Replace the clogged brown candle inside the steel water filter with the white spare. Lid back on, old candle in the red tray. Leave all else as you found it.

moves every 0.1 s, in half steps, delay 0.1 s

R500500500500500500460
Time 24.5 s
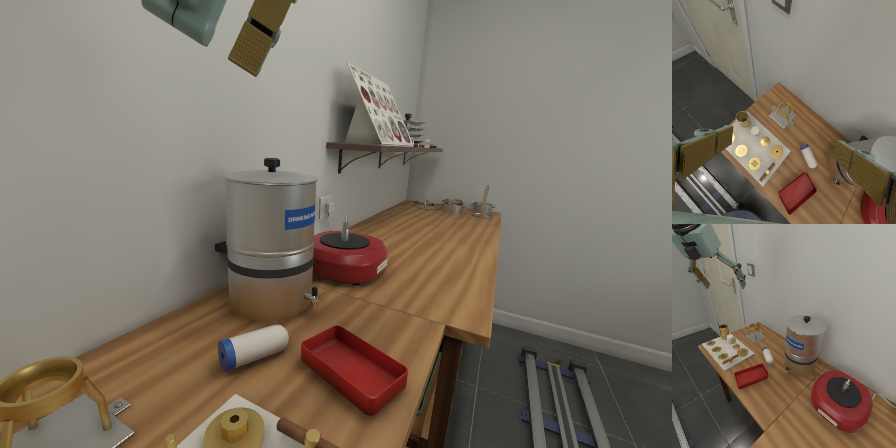C515 R475486320453588504491491599176e599329311

R499500508500500500460
R498502522502502500460
R497504547508494497460
R496504571518480496460
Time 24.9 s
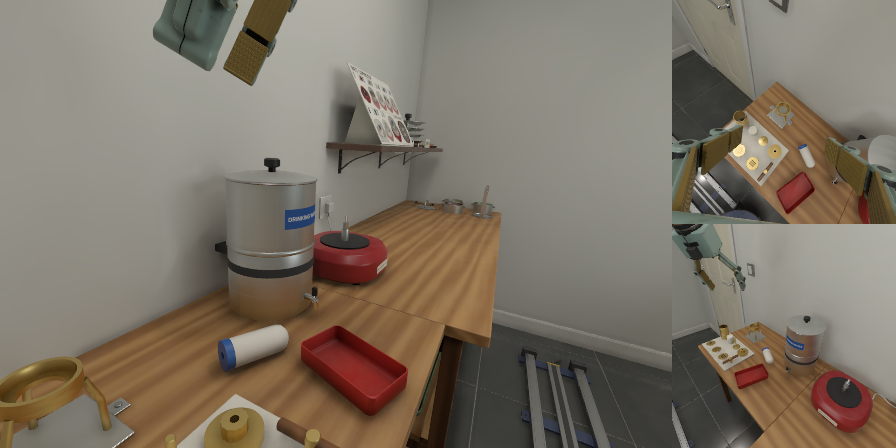C515 R475486323453588505491489599143e599329312

R495504585525464493460
R497504583531452493460
R497504581535446490460
R497504579535444490469
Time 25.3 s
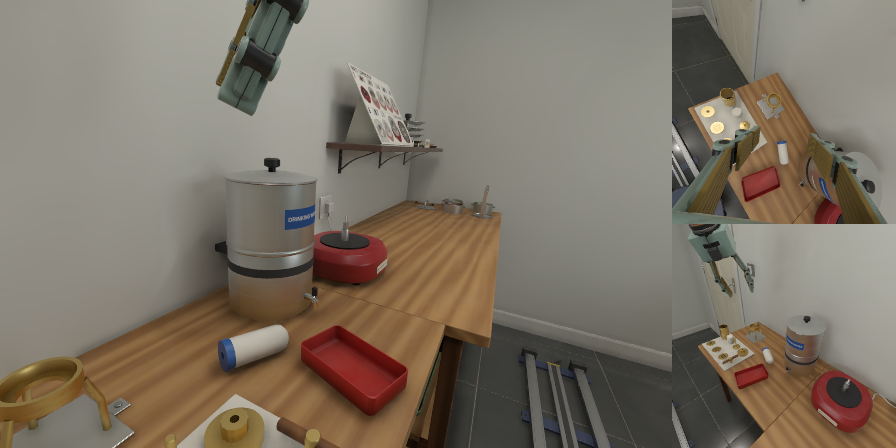C515 R474487340456589508462473588085e596330317

R496504577535444488500
R499506579535442488500
R497506579535442488500
R497506579533442486500
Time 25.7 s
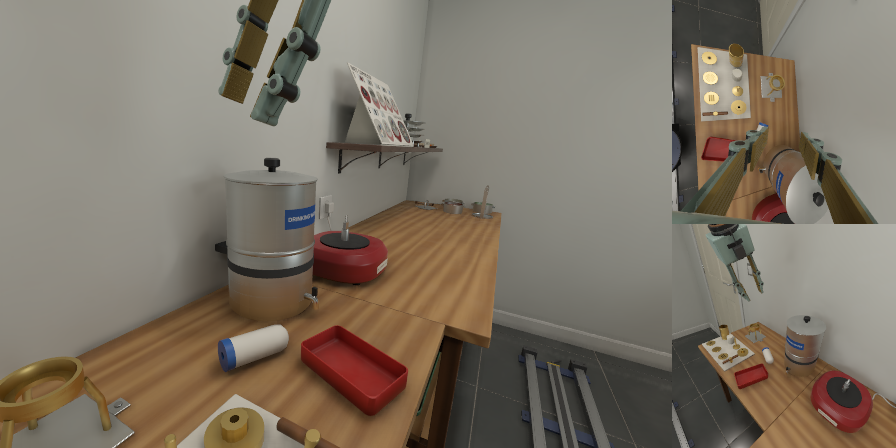C515 R473488356459591511427460555061e592331322

R497504579533442486500
R497504579533442486500
R496504577531440487500
R496506577530440485500
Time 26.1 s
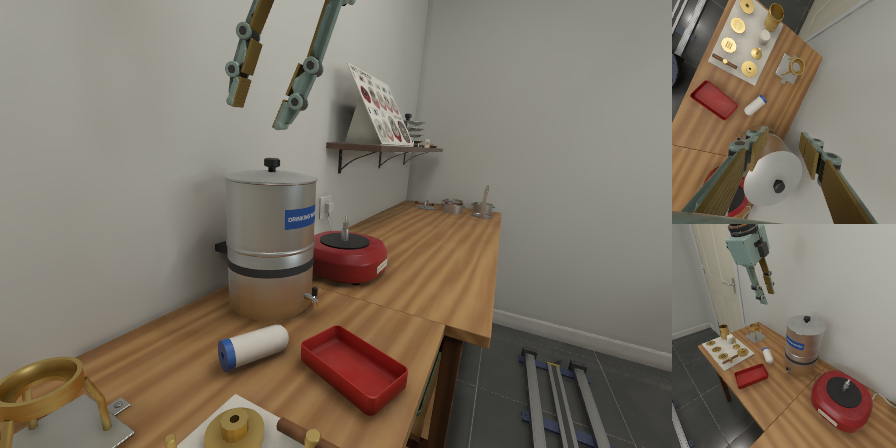C515 R472489373463592513408461508062e587333328

R497504579530440485500
R496506577529440485500
R497506579529438485500
R496504577527438485500
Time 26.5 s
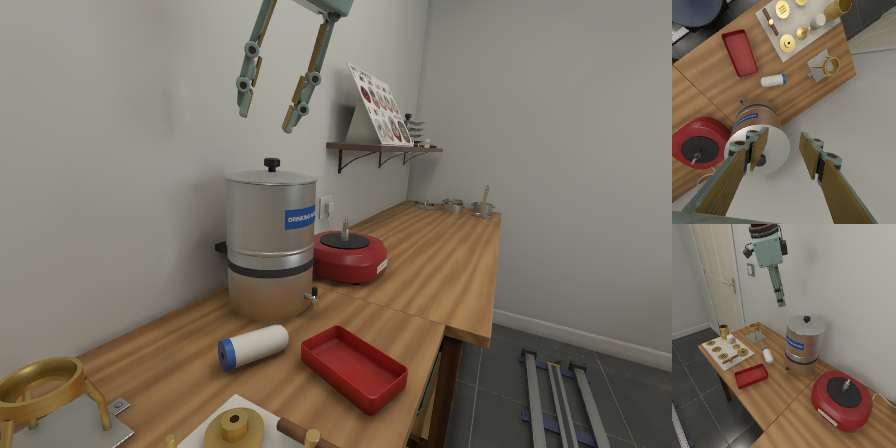C515 R471490389466593515412475459062e583336336

R497504579527440485500
R497506583527440485500
R495506581521452488500
R496506577515470490500
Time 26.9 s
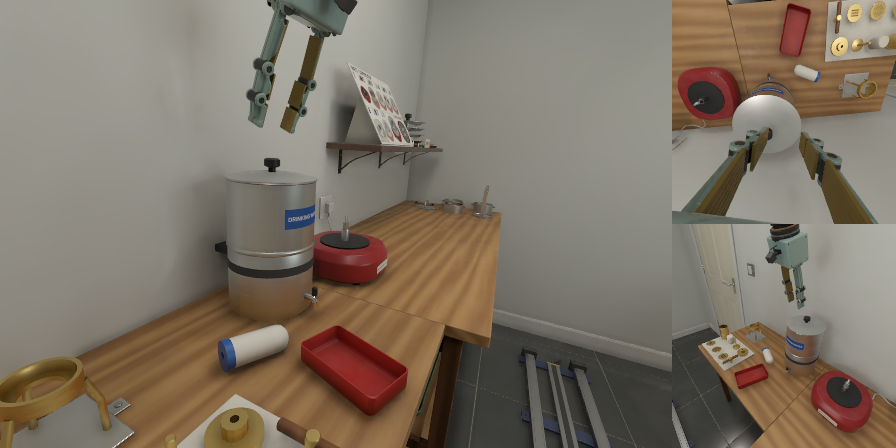C515 R470491409470594516441495419062e577341346

R496512557510486495500
R495520529
R497518508
hold
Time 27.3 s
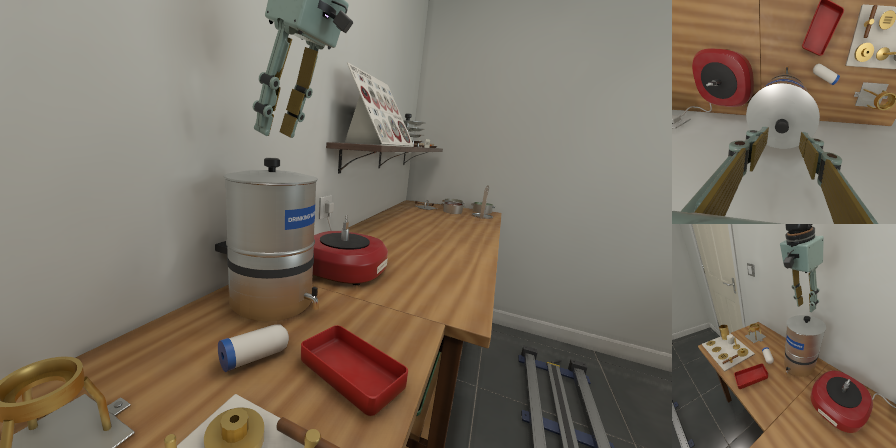C515 R470494416471594517447499415062e573343351

hold
R500500500
hold
hold
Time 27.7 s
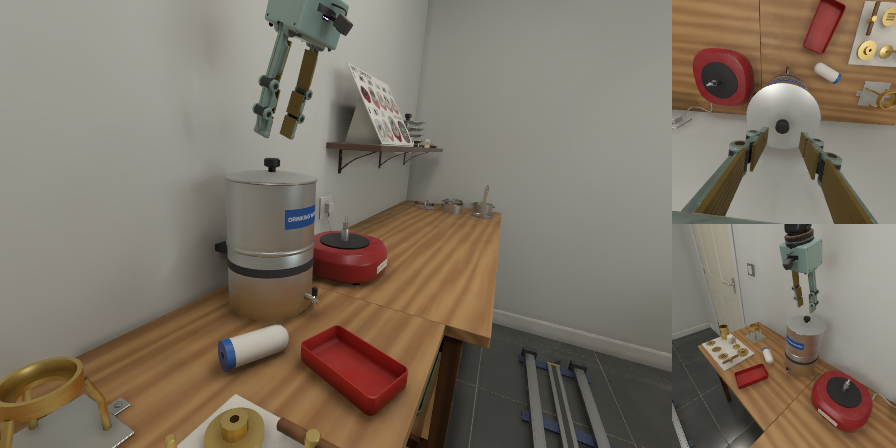C515 R470494417471594518446500416062e574343351

hold
R498510502
R497524506
R495542513
R493550513500502500500
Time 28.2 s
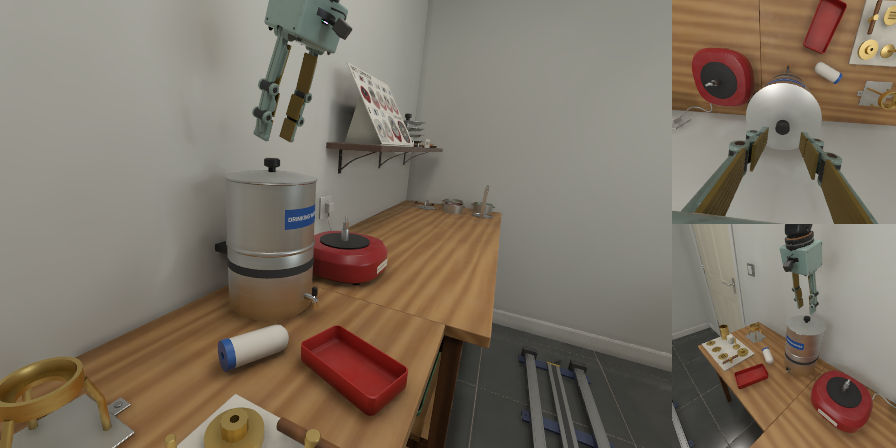C515 R469497417471594518446500416062e572344352

R493550511
R493546507
R496536504
R496528502
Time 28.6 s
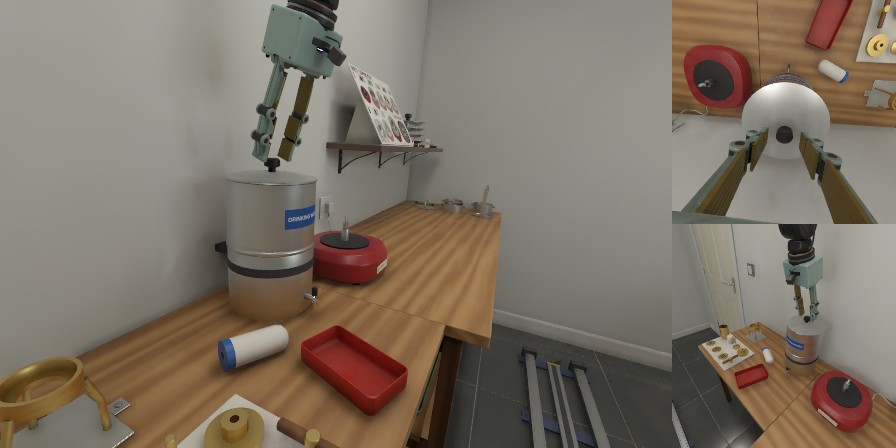C515 R468507419471594518446500416062e566349356

R498512502
hold
R500500500
R500500500500500500460
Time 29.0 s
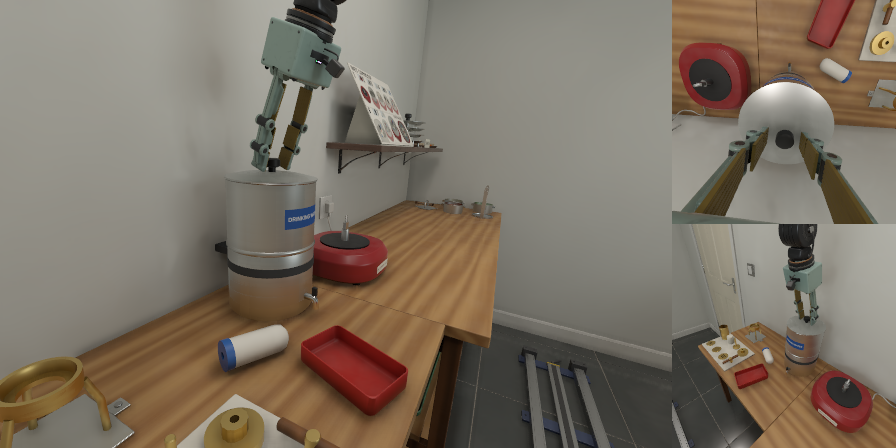C515 R467511420471594519446500416062e564350357

R500502500
hold
hold
hold
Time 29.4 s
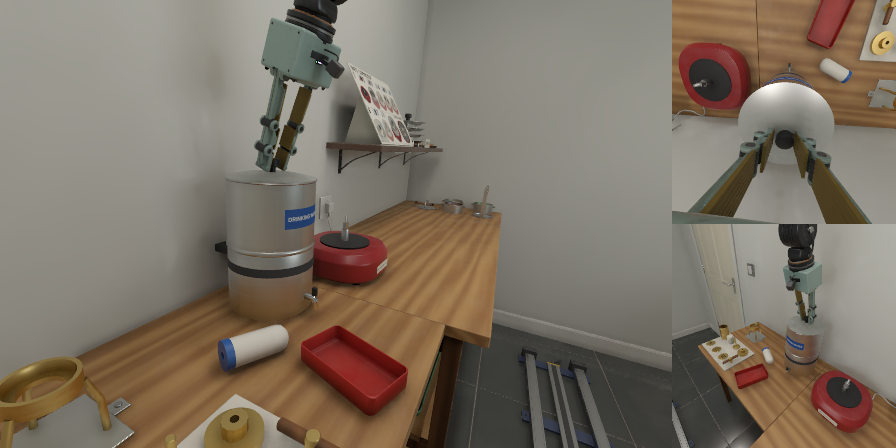C515 R467511420471594519446500416032e564350357

hold
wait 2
R500486500
R504472500
R526468495
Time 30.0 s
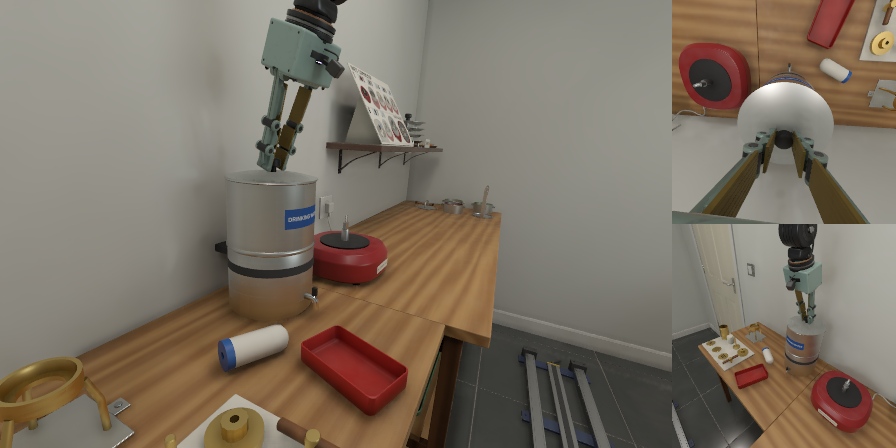C515 R467510420471594519446500416032e564350357

R549474491500502500500
R579484483500506500500
R598492479500506500500
R608496476500506498500
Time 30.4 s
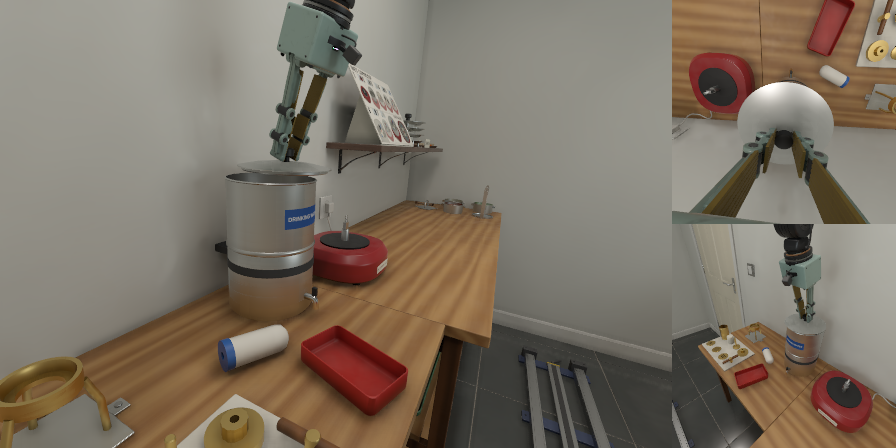C515 R477505418471594519444500417032e573344353

R612496476498508496500
R612496478497508494500
R612498478497508494500
R610502478498510496500
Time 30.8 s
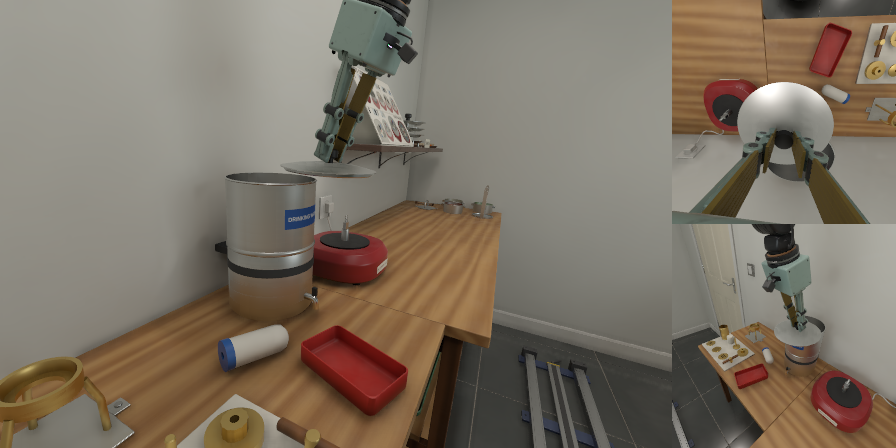C515 R501504413471593521440499420032e588337348

R608512478497510494500
R595538482499508494500
R575564486499506494500
R545592491498504496500
